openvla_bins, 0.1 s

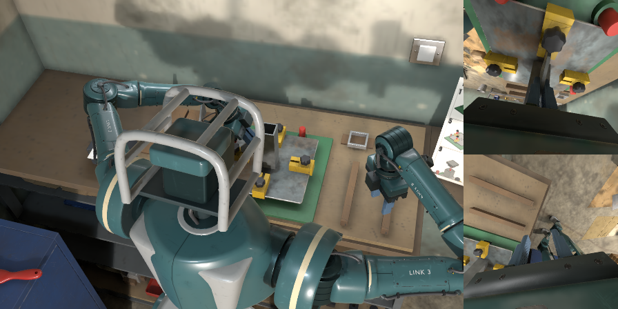R 361 112 1260, 9 65 76, 29 71 -64, 44. L 70 -30 1541, 59 63 50, 29 -75 60, 6. Base. Camera 1280, -9 -65 -76

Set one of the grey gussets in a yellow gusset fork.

128 128 128 128 128 128 102 128 130 130 128 128 128 0 128 128 128
